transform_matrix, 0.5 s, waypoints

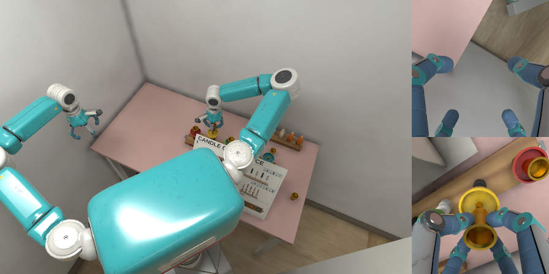R 353 -354 206, -1 0 -100, 78 -63 -1, 22, tips 0 -18 122, 17 0 122, 0 17 122, -18 0 122. L 504 170 334, 1 0 -100, -92 -39 -1, 78, tips 0 45 123, 45 0 123, 0 -45 123, -45 0 123. Base. Camera -241 -1 1177, 48 -25 -84, -47 -88 0
right matrix: 0.632 0.775 -0.005 0.353 0.775 -0.632 0.004 -0.354 0.000 -0.007 -1.000 0.206; gripper: 0.022; thumb: 0.000 -0.018 0.122; index: 0.017 0.000 0.122; middle: 0.000 0.017 0.122; ring: -0.018 0.000 0.122
left matrix: 0.388 -0.922 0.010 0.504 -0.922 -0.388 -0.003 0.170 0.007 -0.008 -1.000 0.334; gripper: 0.078; thumb: 0.000 0.045 0.123; index: 0.045 0.000 0.123; middle: 0.000 -0.045 0.123; ring: -0.045 0.000 0.123
base: 0.000 0.000 0.000

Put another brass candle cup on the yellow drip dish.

right matrix: 0.632 0.775 0.000 0.353 0.775 -0.632 0.003 -0.354 0.002 -0.002 -1.000 0.184; gripper: 0.007; thumb: 0.000 0.008 0.104; index: -0.019 0.000 0.093; middle: 0.000 -0.019 0.093; ring: 0.018 0.000 0.094
left matrix: 0.389 -0.921 0.010 0.503 -0.921 -0.389 0.001 0.170 0.003 -0.010 -1.000 0.334; thumb: 0.000 0.046 0.123; middle: 0.000 -0.046 0.123
base: 0.000 0.000 -0.001
